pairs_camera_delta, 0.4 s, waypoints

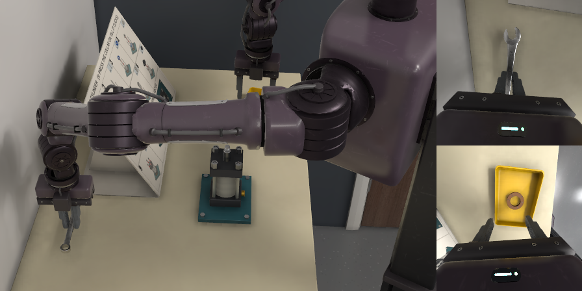R 97 -132 1791, -2 76 65, 99 9 -8, 70. L -318 164 1487, -1 76 65, 100 2 -1, 12. Base. Camera 1995, 2 -76 -65

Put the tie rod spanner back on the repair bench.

R: position x=+0 y=+0 z=+1 | L: position x=-22 y=+18 z=+34 rotation rx=+0.1 ry=+5.4 rz=+5.1 grip=+18 | base forward=+0 left=+0 turn_left=+0.0
